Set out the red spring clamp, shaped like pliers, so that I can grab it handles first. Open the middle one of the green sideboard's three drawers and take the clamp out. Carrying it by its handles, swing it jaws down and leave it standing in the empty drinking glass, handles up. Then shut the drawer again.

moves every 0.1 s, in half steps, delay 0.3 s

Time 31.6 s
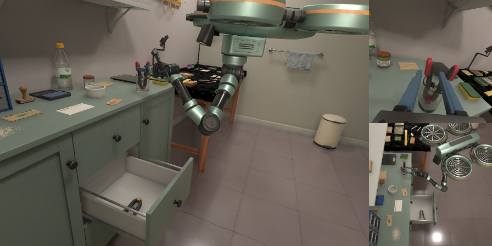C522 R447545538432513572569479569038e536588460

R552556424490488483500e580522507
R552562424489488485500e581526520
R551566426490490486500e581528531
R550568428491490484500e575526539
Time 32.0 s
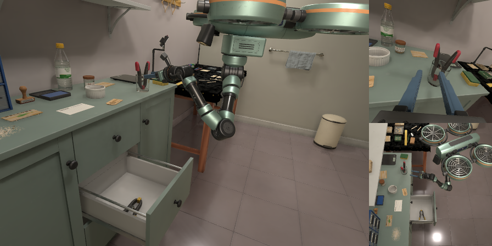C522 R459554521428526564560477576038e553592459

R550570430491490484500e568524547
R550572430490488486500e564522551
R552572431490488486500e561516552
R554570433491488484500e558508550
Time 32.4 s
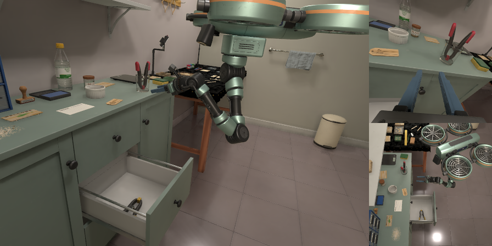C522 R470569504426537556551477583038e570599469

R557572432491488484462e557502544
R555572434490488486500e558496543
R557570435490488486500e559490538
R557572435490486486500
